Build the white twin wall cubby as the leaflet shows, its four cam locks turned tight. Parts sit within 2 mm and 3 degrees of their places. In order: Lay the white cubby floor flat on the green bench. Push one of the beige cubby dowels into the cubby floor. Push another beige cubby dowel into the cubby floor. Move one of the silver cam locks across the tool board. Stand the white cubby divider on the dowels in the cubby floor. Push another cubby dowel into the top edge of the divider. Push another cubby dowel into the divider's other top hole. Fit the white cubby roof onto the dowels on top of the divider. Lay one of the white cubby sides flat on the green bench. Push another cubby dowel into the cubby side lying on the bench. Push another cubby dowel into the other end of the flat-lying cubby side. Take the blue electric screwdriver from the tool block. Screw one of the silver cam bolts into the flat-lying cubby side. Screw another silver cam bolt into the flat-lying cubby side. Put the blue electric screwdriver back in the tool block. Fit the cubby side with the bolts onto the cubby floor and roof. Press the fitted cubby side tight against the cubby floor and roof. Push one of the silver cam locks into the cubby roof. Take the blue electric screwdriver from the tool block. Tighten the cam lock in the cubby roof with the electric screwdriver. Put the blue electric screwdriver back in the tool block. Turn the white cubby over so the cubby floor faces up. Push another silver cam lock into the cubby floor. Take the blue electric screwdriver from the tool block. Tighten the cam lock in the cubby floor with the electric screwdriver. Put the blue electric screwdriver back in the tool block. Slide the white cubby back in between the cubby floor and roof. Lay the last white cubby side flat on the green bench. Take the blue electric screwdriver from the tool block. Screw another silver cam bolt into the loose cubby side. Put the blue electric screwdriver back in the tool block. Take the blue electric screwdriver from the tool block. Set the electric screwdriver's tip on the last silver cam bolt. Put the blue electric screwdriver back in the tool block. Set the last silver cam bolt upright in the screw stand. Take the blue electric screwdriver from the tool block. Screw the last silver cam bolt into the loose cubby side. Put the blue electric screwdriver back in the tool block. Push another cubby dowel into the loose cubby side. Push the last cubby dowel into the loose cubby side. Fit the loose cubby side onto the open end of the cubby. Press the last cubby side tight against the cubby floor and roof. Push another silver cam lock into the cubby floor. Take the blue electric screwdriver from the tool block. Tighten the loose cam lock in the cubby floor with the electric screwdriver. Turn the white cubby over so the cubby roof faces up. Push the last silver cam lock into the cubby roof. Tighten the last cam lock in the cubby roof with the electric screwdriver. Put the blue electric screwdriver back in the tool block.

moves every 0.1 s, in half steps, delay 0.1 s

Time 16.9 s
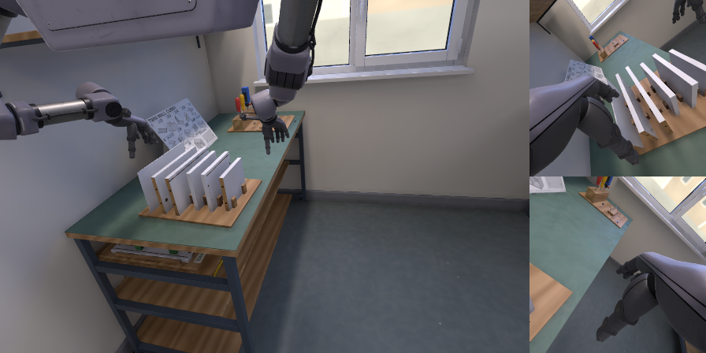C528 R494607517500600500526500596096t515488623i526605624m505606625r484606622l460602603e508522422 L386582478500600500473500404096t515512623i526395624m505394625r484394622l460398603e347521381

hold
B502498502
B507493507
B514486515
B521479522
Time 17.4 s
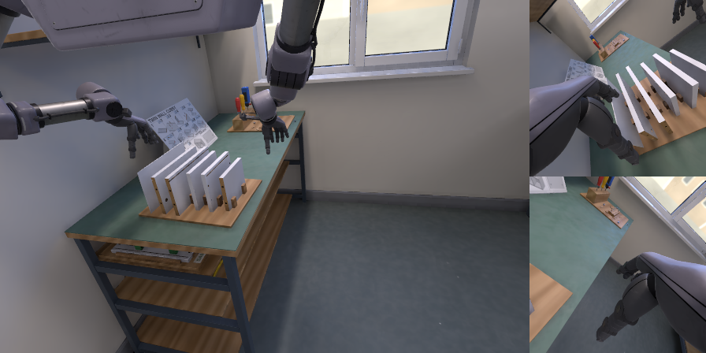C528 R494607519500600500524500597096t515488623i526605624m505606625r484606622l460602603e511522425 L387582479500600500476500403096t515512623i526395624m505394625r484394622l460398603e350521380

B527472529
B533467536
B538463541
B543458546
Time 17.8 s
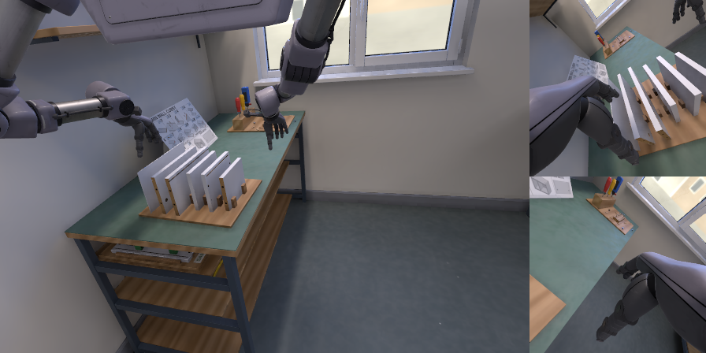C528 R494608531500600500514500599096t515488623i526605624m505606625r484606622l460602603e521522439 L392582480500600500486500401096t515512623i526395624m505394625r484394622l460398603e366521379

B546455548
B548454550
B550452552
B551451553
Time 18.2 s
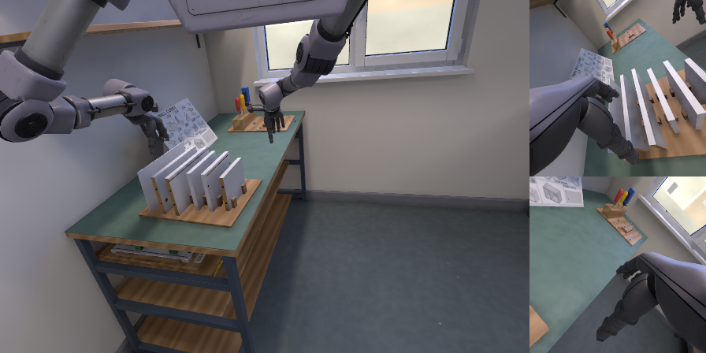C528 R493607550500600500499500600096t515488623i526605624m505606625r484606622l460602603e533522463 L400582484500600500501500400096t515512623i526395624m505394625r484394622l460398603e389521379

B549453552
B547455550
B544458546
B540461543
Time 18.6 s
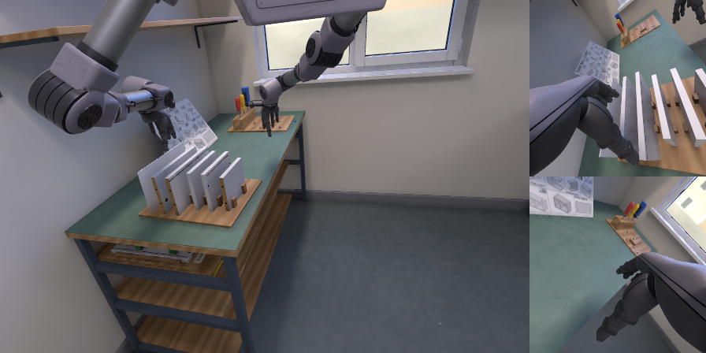C528 R489607568500600500485500599096t515488623i526605624m505606625r484606622l460602603e541522487 L407582489500600500515500401096t515512623i526395624m505394625r484394622l460398603e411521383

B536465539
B530470532
B523476525
B516483518
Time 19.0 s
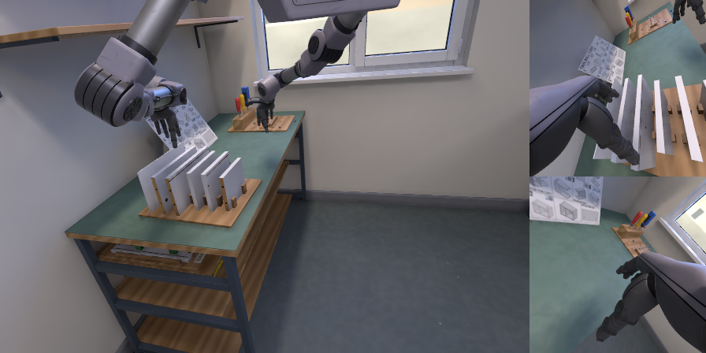C528 R485607579500600500475500597096t515488623i526605624m505606625r484606622l460602603e545522504 L411582492500600500525500403096t515512623i526395624m505394625r484394622l460398603e426521388

B509490511
hold
hold
hold
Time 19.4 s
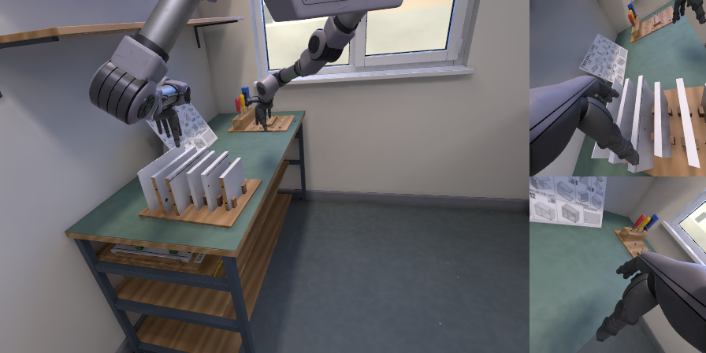C528 R484607581500600500473500596096t515488623i526605624m505606625r484606622l460602603e546522507 L412582492500600500527500404096t515512623i526395624m505394625r484394622l460398603e429521389

hold
hold
hold
L499510508500486500500t500499500i500501500m500501500r500501500
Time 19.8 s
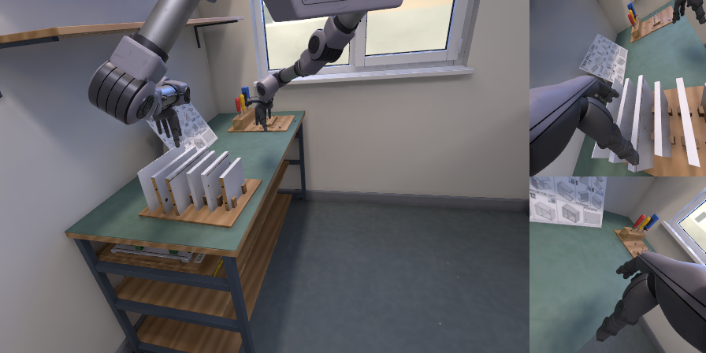C528 R484607581500600500473500596096t515488623i526605624m505606625r484606622l460602603e546522507 L411582492500600500527500404096t515512623i526395624m505394625r484394622l460398603e429521389

L499520517500472500500t500496501i500504501m500504500r500504500l501503502
L503526523500466500500t500493501i499507501m500508500r501508500l501505503
L502524522500464500500t500491501i499509501m500510500r501510500l502508504
L502524522500464500500t500489500i499510500m500511500r501510500l502508504
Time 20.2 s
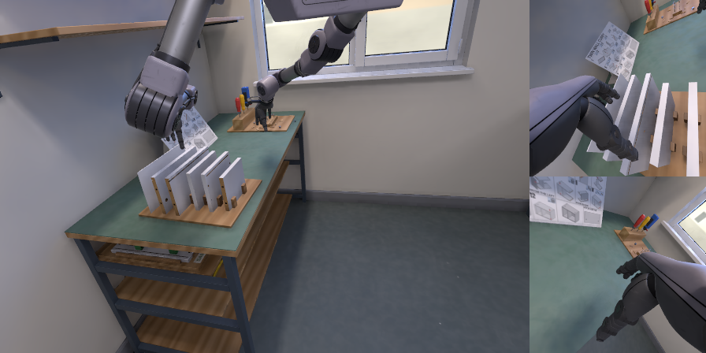C528 R484607581500600500473500596096t515488623i526605624m505606625r484606622l460602603e546522507 L411586497501600500549500413088t515505624i525402626m505401625r485401622l461403606e443535396

L502524522499466502500t500489500i499510500m500511500r501510500l502509503
L502524522499468502500t500489500i499510500m500511500r501511500l502509502
L500524522500466500500t500489500i499511500m500511500r501511500l502509501
L500524522500466500500t500489500i499511500m500511500r501511500l502509500
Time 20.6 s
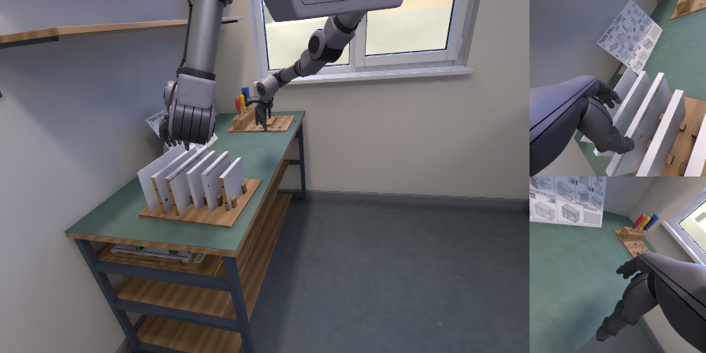C528 R484607581500600500473500596096t515488623i526605624m505606625r484606622l460602603e546522507 L412592501501600500569499428061t515492624i524415626m505415625r486415622l464415609e456544407

L502522522499466502500t500489500i499510500m500511500r501511500l502509500
L502522520499466502500t500490500i499510500m500511500r501511500l502510500
L502524520500466500500t500492500i500505500m500505500r500505500l501506500
L501522520500468500500t500498500i500505500m500504500r500504500l501504500
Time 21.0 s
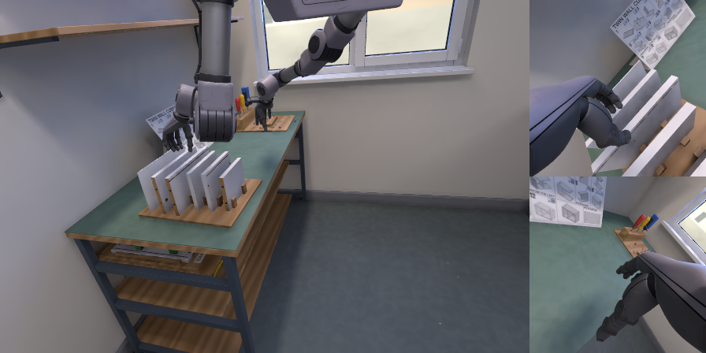C528 R484607581500600500473500596096t515488623i526605624m505606625r484606622l460602603e546522507 L412597506501600500585499448037t515480624i523427626m505427625r487427622l466426609e465548418

L499518517499474502500t500498500
L499512513499482502500t500494499i500506499m500503499
L501508507500490500500t499500500i500501500m500501500l500501500
Lt500499500i500499500
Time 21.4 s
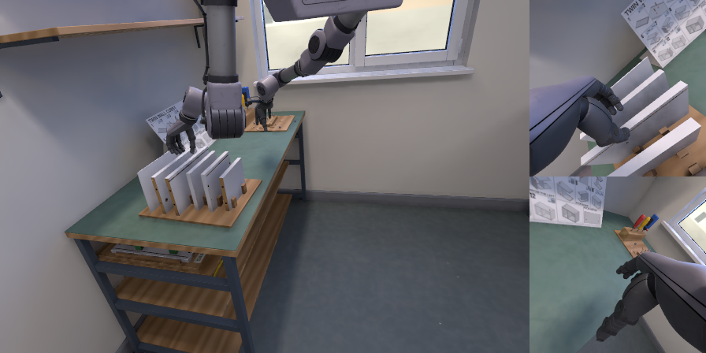C528 R484607581500600500473500596096t515488623i526605624m505606625r484606622l460602603e546522507 L412599509500600500592500461029t515476624i522432625m505430625r487429622l467428609e468549424

L500502500500498500500t500502500
hold
hold
hold
L500528500
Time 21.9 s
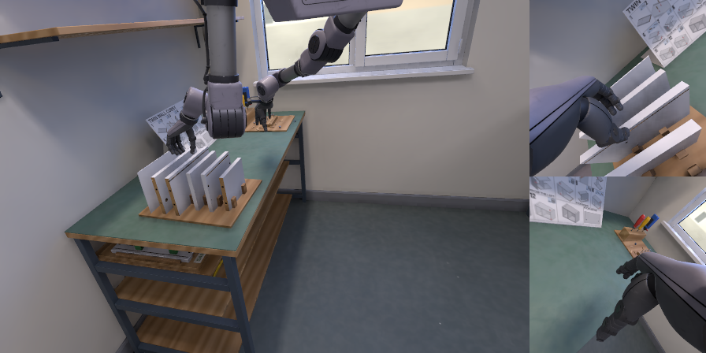C528 R484607581500600500473500596096t515488623i526605624m505606625r484606622l460602603e546522507 L412600509500600500592500461033t515477624i523429626m505429625r487429622l467428609e469549425

L502556501
L503564499
L502556501
L500550500
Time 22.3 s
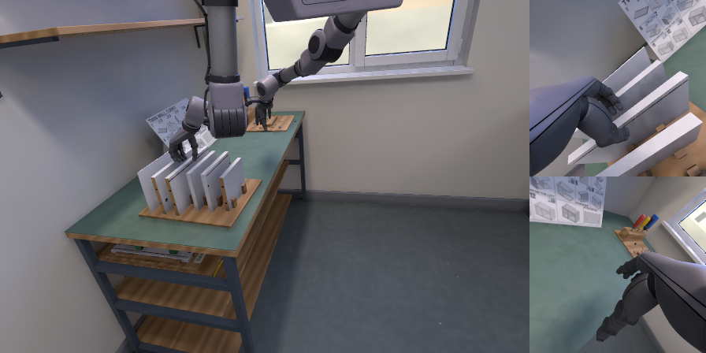C528 R484607581500600500473500596096t515488623i526605624m505606625r484606622l460602603e546522507 L412610509500600500592499461033t515478624i523429626m505429625r487429622l467428609e470549427

L500548500
L500530500
L498510499
hold
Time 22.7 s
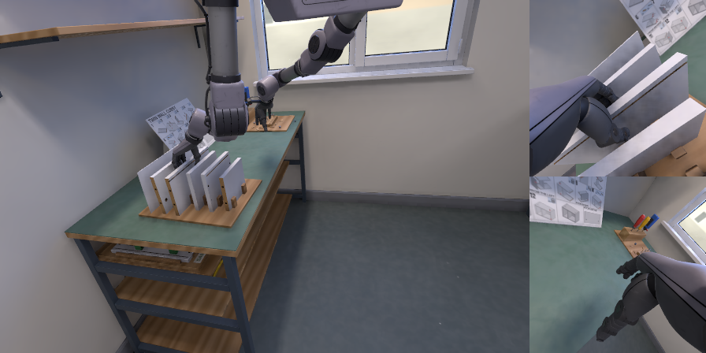C528 R484607581500600500473500596096t515488623i526605624m505606625r484606622l460602603e546522507 L412618509500600500592500461033t515478624i523429626m505430625r487429622l467428609e470549428

hold
Lt500499500i500503500m500502500r500502500l500502500
Lt500496500i499506500m500505500r500505500l501505500
hold
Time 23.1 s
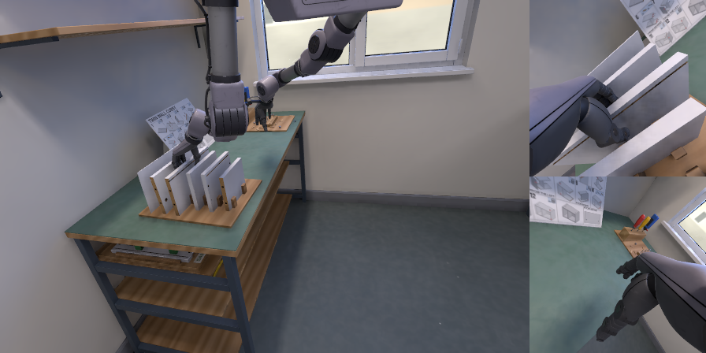C528 R484607581500600500473500596096t515488623i526605624m505606625r484606622l460602603e546522507 L412618509500600500592500461030t515476624i522432626m505432625r487431622l467430609e470549428

Lt500496501i499506500m500505500r500505500l501505500
Lt500497501i499506500m500505500r500505500l501505500
Lt500496500i499506500m500505500r500505500l501505500
Lt500494500i499506500m500505500r500505500l501505500
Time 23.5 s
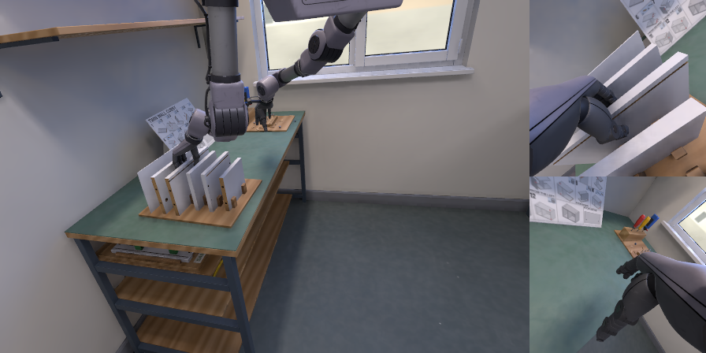C528 R484607581500600500473500596096t515488623i526605624m505606625r484606622l460602603e546522507 L412618509500600500592500461018t515472625i522439626m505438625r488437622l468437609e470549428

Lt500494500i500501500m500505500r500505500l501505500
Lt500495500m500505500r500505500l501505500
Lt500500499i500499499m500503500r500505500l501505500
Lt501484495i499512497m500504498r501507500l501506500
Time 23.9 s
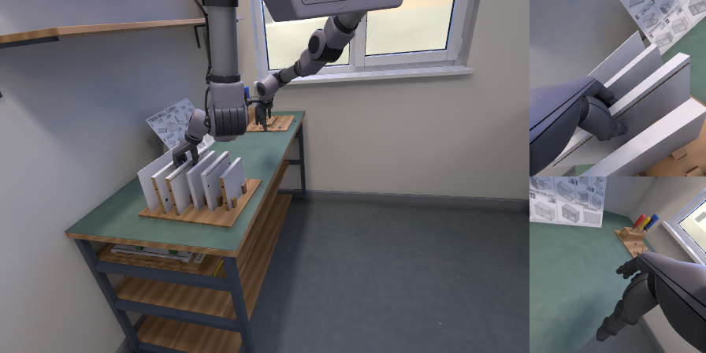C528 R484607581500600500473500596096t515488623i526605624m505606625r484606622l460602603e546522507 L412618509500600500592500461013t515469625i522439626m505442626r488442622l470443609e469549428

Lt503469487i498519493m500508495r500505500
Lt505459479i498523490m500511494r501507497
Lr501508496l500503499
Li498523490l500504499
Lr501507497l500503499
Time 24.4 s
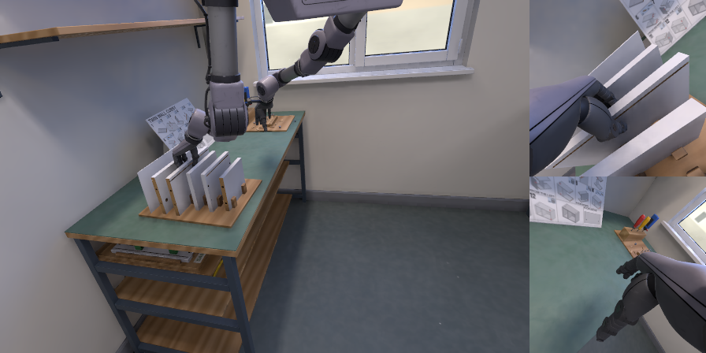C528 R484607581500600500473500596096t515488623i526605624m505606625r484606622l460602603e546522507 L412618509500600500592500461009t515467624i521442626m505443625r488444622l470446609e469549428

Ll500503499
Lt506461480l500503499
hold
L503500499
L503490499
L502478501
L499460502
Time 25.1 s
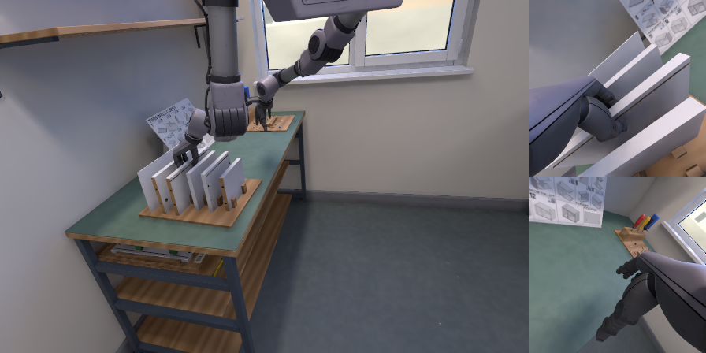C528 R484607581500600500473500596096t515488623i526605624m505606625r484606622l460602603e546522507 L413617508500600500592500461009t515467624i521442626m505443625r488444622l470446609e470549427

L497450503
L499444502i498523489l499502499
L499446502
L497458501
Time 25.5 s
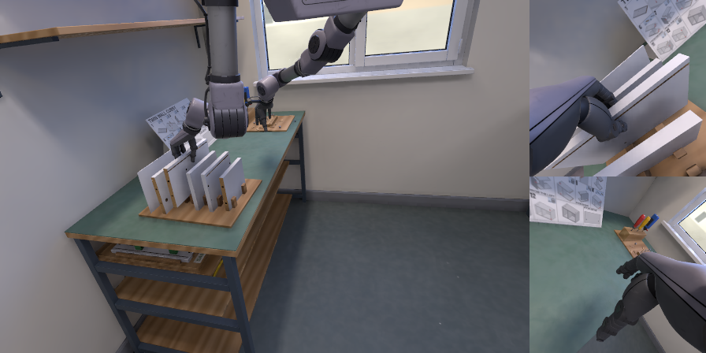C528 R484607581500600500473500596096t515488623i526605624m505606625r484606622l460602603e546522507 L412606509500600500592500461009t516467624i521442626m505443625r489445622l471447609e469549425

L497476501l499500500
Ll499499500
hold
hold
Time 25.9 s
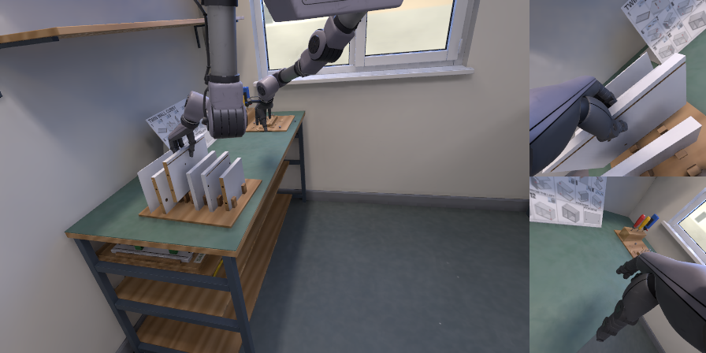C528 R484607581500600500473500596096t515488623i526605624m505606625r484606622l460602603e546522507 L412603509500600500592500461009t516467624i521442626m505443625r489445622l470446609e469549425

hold
hold
L500458500
L500418500
L497400501
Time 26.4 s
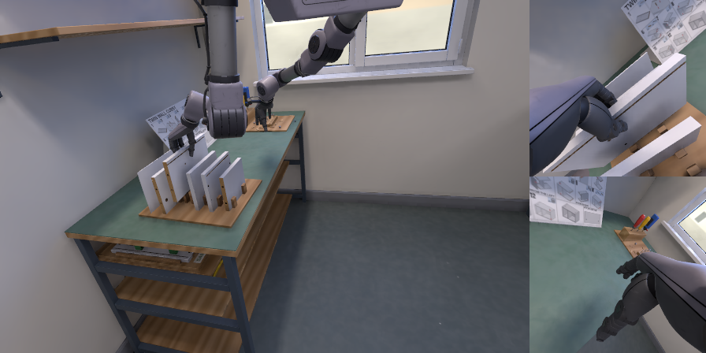C528 R484607581500600500473500596096t515488623i526605624m505606625r484606622l460602603e546522507 L412598509500600500592500461009t516467624i521442626m505443625r489445622l470446609e468549424

L499410502
L500442500
hold
hold
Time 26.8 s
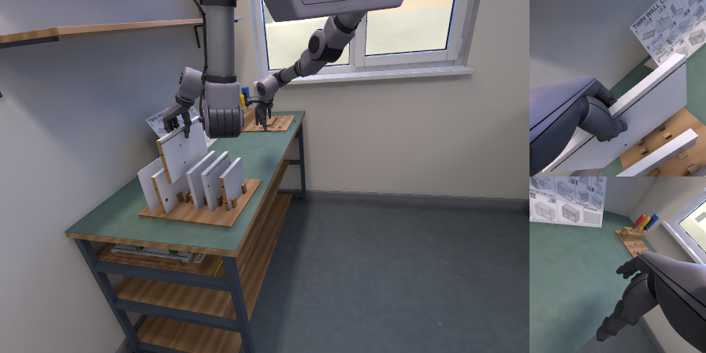C528 R484607581500600500473500596096t515488623i526605624m505606625r484606622l460602603e546522507 L412583509500600500592500461009t516467624i521442626m505443625r489445622l470446609e466549425

hold
hold
hold
B501499500
B506497500
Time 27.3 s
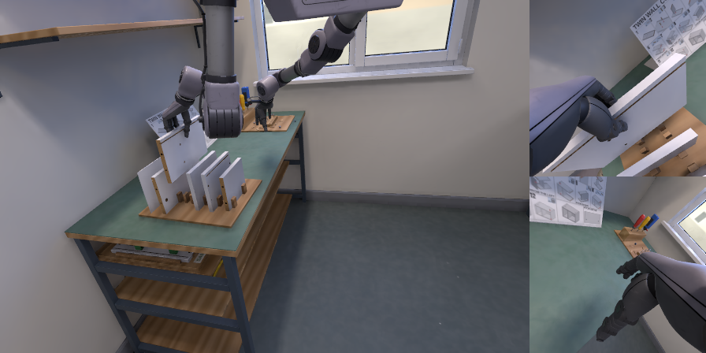C528 R484607581500600500473500596096t515488623i526605624m505606625r484606622l460602603e546522507 L412583509500600500592500461009t516467624i521442626m505443625r489445622l470446609e466549425

L499496502t504461481i498524489m500509496 B513493500
B520488500
B526484500
B532481499
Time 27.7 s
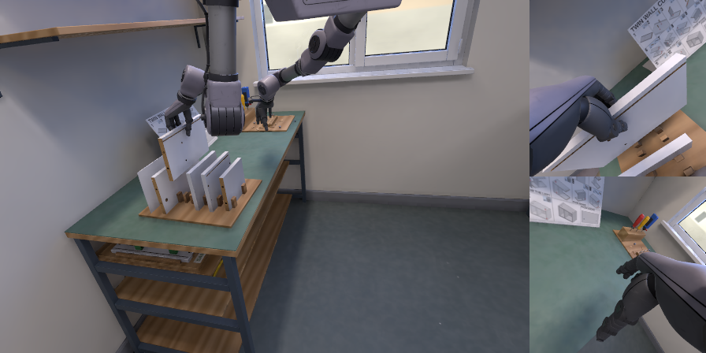C528 R486607588500600500473500596096t515488623i526605624m505606625r484606622l460602603e548522516 L414583516500600500592500461009t515467624i521442626m505443625r489445622l470446609e469549434

B538478499
B544474500
B548471500
B552470500
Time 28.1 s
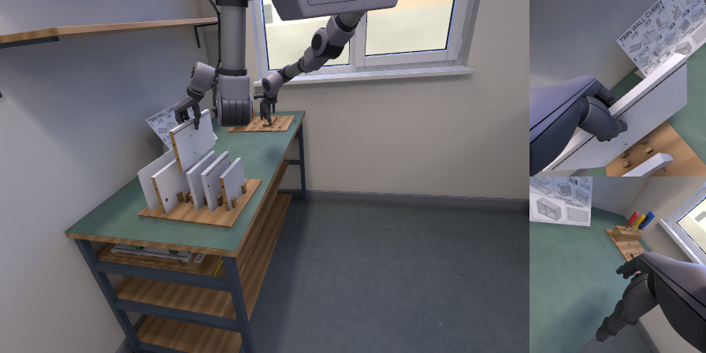C528 R491607607500600500473500596096t515488623i526605624m505606625r484606622l460602603e553522536 L419583535500600500592500461009t515467624i521442626m505443625r489445622l470446609e474549454

B556468500
B558466499
B560464499
B561463500
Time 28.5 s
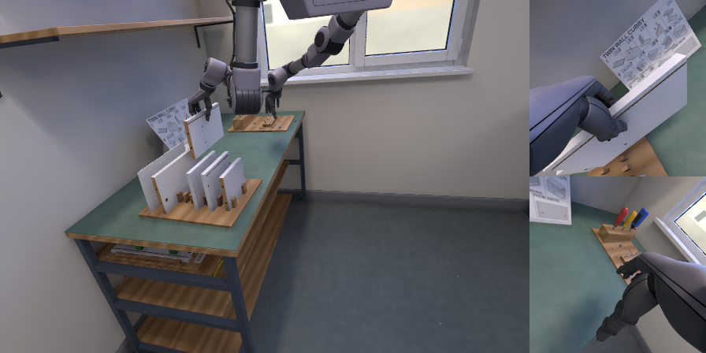C528 R499607634500600500473500596096t515488623i526605624m505606625r484606622l460602603e561522564 L426583562500600500592500461009t515467624i521442626m505443625r489445622l470446609e481549482

B561464500
B561464499
B561465499
B559465500
